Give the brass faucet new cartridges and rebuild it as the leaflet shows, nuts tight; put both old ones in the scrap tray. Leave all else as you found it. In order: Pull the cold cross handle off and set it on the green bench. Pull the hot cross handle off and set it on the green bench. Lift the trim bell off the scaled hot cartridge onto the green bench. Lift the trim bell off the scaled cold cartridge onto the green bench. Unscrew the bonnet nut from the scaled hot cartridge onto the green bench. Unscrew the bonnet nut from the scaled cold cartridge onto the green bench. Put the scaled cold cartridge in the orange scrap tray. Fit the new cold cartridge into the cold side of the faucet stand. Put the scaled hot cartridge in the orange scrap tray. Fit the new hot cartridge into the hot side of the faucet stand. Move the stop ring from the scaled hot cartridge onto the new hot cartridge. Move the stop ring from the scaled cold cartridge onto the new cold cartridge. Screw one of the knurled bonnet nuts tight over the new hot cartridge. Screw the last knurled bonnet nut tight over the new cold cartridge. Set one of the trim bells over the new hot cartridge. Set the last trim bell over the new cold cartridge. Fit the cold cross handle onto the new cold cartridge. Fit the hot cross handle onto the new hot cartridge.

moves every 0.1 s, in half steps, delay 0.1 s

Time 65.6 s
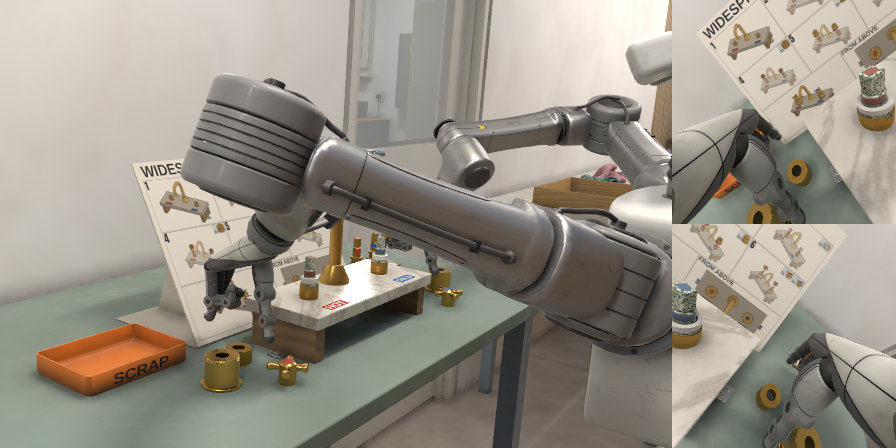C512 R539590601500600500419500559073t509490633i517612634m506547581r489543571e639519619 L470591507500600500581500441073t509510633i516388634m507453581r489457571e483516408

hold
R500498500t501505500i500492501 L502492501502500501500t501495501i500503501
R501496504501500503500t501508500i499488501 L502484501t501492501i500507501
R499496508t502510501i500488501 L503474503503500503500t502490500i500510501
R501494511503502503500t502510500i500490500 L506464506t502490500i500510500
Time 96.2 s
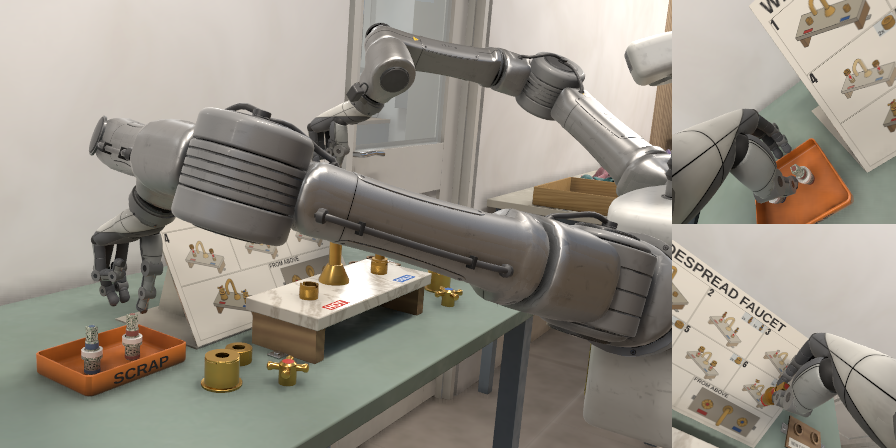C512 R496547585496600504423495563001t516538634i517561636m507549568r489546560e598500600 L432583503500600500581501441036t514475634i525424635m507423635r489457571e482522405

R469490393t500513496
R476494391t500513496 L504500501
R482502391t500513496
R491510392t500513496 L502500501
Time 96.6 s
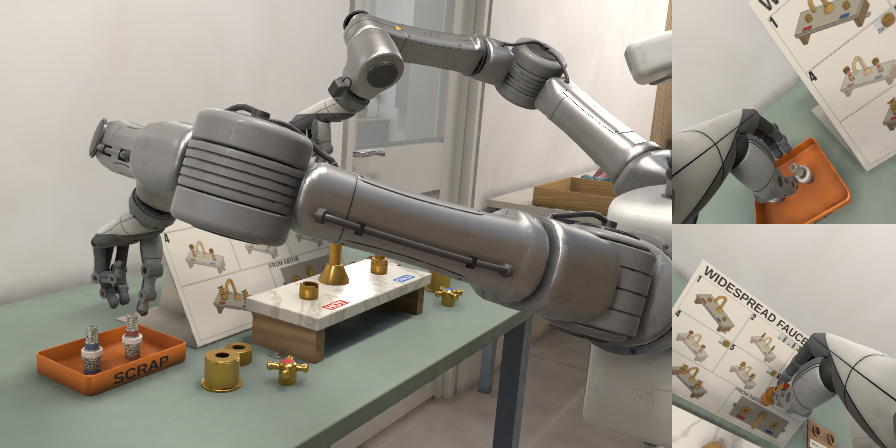C512 R490545566496600504423495563001t516538634i517561636m507549568r489546560e588496591 L432583502500600500581501441036t514475634i525424635m507423635r489457571e482522405

R505518394t500513496
R517528396t500513496
R526536401t500513496 L504498501
R529542411t500513496
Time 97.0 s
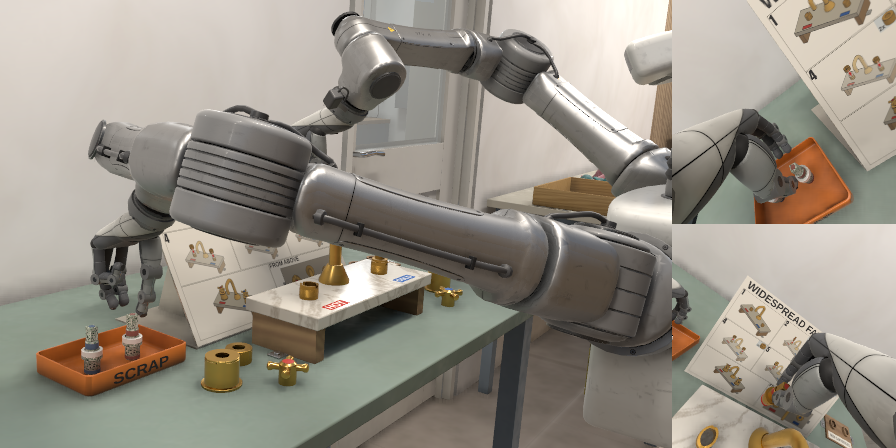C512 R489549544496600504423494563001t516538634i517561636m507549568r489546560e580494581 L432584502500600500581501441036t514475634i525424635m507423635r489457571e482522405

R524548432498500499500t500513496 L504500501
R517550455t500513496
R509542478t500513496
R507530492t500513496 L504498501
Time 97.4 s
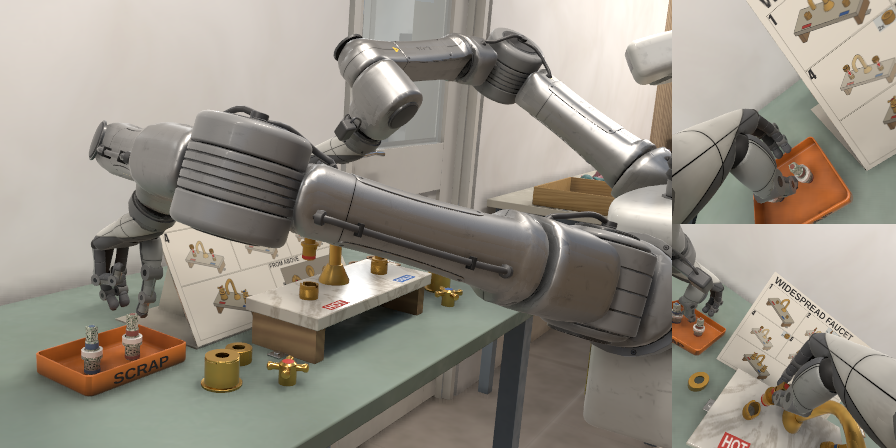C512 R493559529496600504423495563001t516538634i517561636m507549568r489546560e574495575 L432584502500600500581501441036t514475634i525424635m507423635r489457571e481522405

R504514499t500513496
Rt500513496
Rt500513496
Rt500513496
Rt500513496
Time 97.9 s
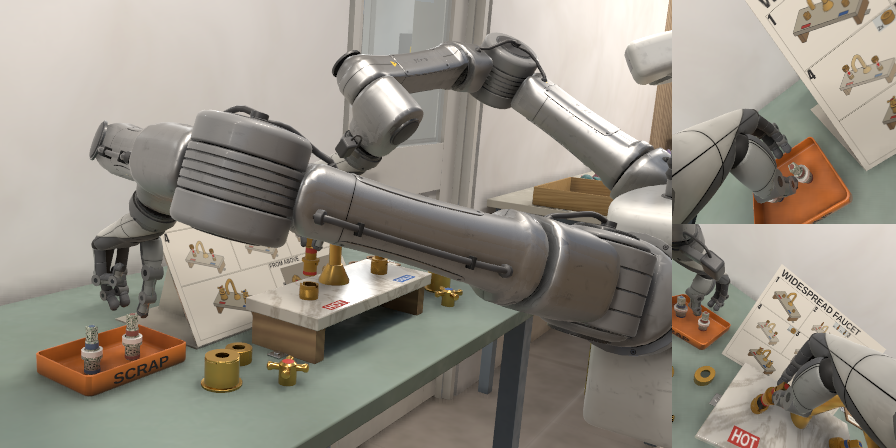C512 R494563528496600503423495563001t516538634i517561636m507549568r489546560e572496575 L432584503500600500581501441036t514475634i525424635m507423635r489457571e481522405

Rt500513496
R504498501t500513496
R503498503t499513496
Rt499513496
Rt499513496
Rt499513496
Rt499513496
R504500499t499513496 L504500501
R504506501500502500500t499513496 L503506503
